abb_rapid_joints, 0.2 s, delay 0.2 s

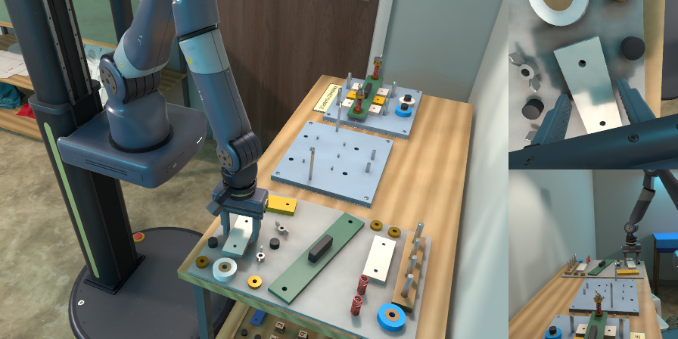R joints 21 46 108 0 26 63, 398 -128 808, 0 0 -100, -99 -11 0, 58. Torso joints 516. Base. Camera 697 -754 1531, -31 72 -62, 92 40 1
MoveAbsJ [20.8,45.6,108.4,-0.2,25.7,63.3], vmax, fine, tool0;
g_MoveTo 57.6;
Set_torso [515.6];
Set_base [0.0,0.0,0.0];

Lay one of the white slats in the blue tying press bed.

MoveAbsJ [20.7,46.6,108.2,-0.2,24.8,63.3], vmax, fine, tool0;
g_MoveTo 17.6;
Set_base [0.0,0.1,0.0];
